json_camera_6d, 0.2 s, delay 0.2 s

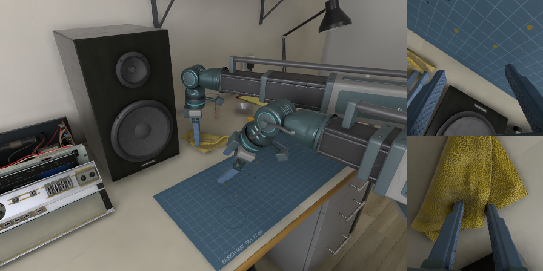R -22 18 885, 3 86 50, -5 50 -86, 31. L 59 83 677, -37 50 78, -22 77 -60, 80. Camera 471, -3 -87 -50
{"right": {"position": [-0.022, 0.018, 0.885], "rotation": [0.998, 0.001, -0.058, -0.050, 0.505, -0.862], "gripper": 0.031}, "left": {"position": [0.059, 0.083, 0.677], "rotation": [0.903, 0.394, 0.169, -0.223, 0.768, -0.601], "gripper": 0.080}}

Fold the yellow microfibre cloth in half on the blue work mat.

{"right": {"position": [-0.022, 0.016, 0.889], "rotation": [0.998, -0.002, -0.059, -0.050, 0.501, -0.864], "gripper": 0.024}, "left": {"position": [0.058, 0.083, 0.677], "rotation": [0.903, 0.394, 0.169, -0.222, 0.767, -0.602], "gripper": 0.080}}
